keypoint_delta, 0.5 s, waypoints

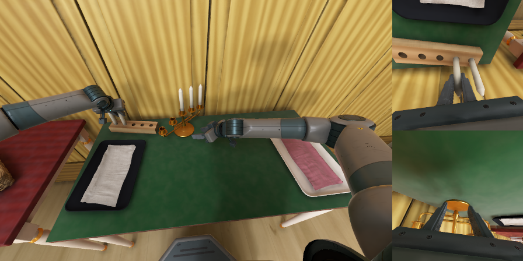R 14 583 528, -54 67 51, -68 0 -73, 60. L -428 532 626, -13 82 56, -97 0 -23, 19. Base. Camera 642, 0 73 68, 100 0 0

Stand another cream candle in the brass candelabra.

R500500500500500500500500500 L533412489515499505498499498 B500500500
